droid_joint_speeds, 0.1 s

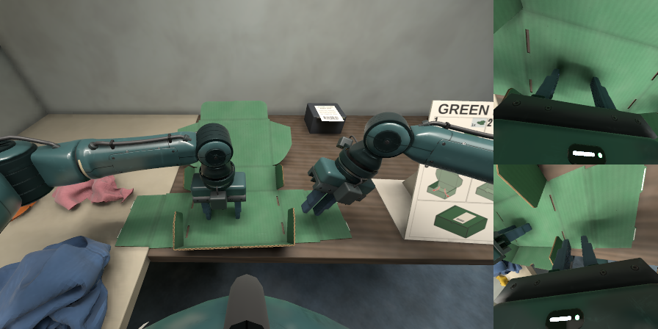R joints 79 57 -83 119 95 -72 57, 392 -147 62, -1 37 -93, 4 -93 -37, 21. L joints 79 26 -88 105 79 -90 81, 410 58 15, 1 0 -100, 4 -100 0, 59. Torso joints 308. Base. Head 0 42. Camera 111 0 443, 74 0 -67, 0 -100 0

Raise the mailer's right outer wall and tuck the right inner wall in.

[0.06, 0.06, -0.05, -0.13, -0.12, -0.26, -0.09, 0.69, 0.00, 0.00, 0.00, 0.00, 0.00, 0.00, 0.00, 0.46, 0.000, 0.000, 0.000, 0.00, 0.00, 0.00]
